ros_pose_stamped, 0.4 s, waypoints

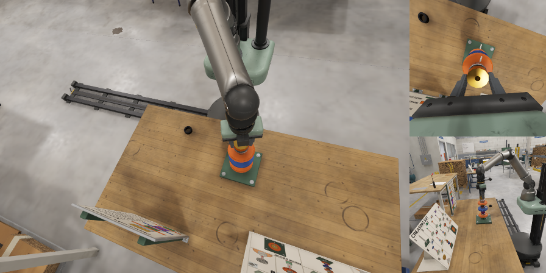R 550 214 1033, 0 0 -100, -37 93 0, 48. Base. Camera 801 280 1632, -36 -28 -89, -33 93 -16
pose: {position: {x: 0.5500, y: 0.2144, z: 1.0327}, orientation: {x: -0.189, y: 0.982, z: 0.000, w: 0.001}}
gripper: {position: 0.0481}
base: {forward: 0.0000, left: 0.0000, turn_left: 0.000}

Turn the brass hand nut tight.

pose: {position: {x: 0.5500, y: 0.2144, z: 1.0307}, orientation: {x: 0.116, y: 0.993, z: 0.000, w: 0.001}}
gripper: {position: 0.0381}
base: {forward: 0.0000, left: -0.0002, turn_left: 0.000}
